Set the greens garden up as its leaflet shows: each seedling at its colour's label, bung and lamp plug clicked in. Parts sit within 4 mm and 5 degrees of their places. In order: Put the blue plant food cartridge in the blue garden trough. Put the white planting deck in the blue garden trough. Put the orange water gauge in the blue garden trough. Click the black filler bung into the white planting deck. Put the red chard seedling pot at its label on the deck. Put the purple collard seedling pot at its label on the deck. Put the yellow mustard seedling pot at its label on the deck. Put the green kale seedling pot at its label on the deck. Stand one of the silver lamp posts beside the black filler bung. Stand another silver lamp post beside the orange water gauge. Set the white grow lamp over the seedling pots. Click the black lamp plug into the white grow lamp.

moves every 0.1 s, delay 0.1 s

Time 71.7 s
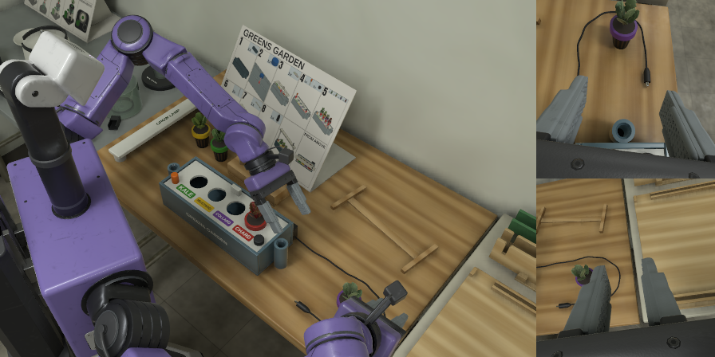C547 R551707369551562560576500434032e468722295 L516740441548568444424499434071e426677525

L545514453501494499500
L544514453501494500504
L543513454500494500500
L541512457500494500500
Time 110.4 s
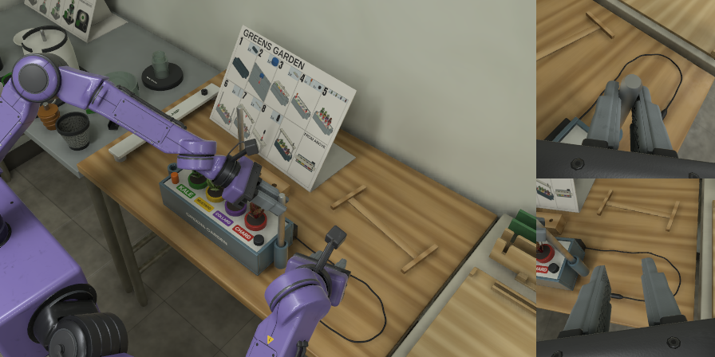C547 R528706394532562572591500459032e470722300 L509728445582555482479500402029e389666476

hold
L498499500
L492492502
L484484504
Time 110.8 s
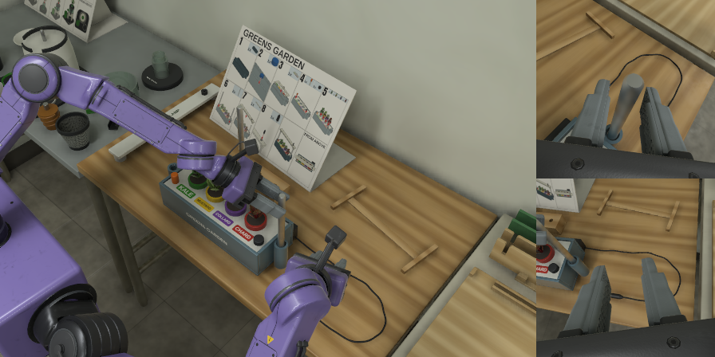C547 R528706394532562572591500459032e470722300 L509728445582555482479500402032e389666476

L476475510500499500500
L471471518500498501503
L473473533500497501500
L477477548500496502500
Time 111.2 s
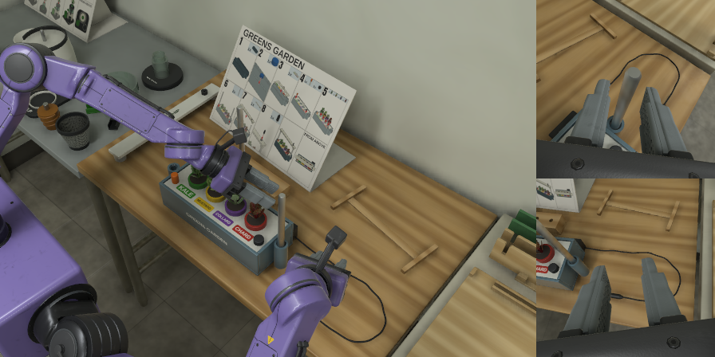C547 R528706394532562572591500460032e470722300 L502721448582555483480500402033e382661480

L481484559500495502500
L483487564500494502500
L483491565500493502500e472511528
L483492565500493501504e473511524
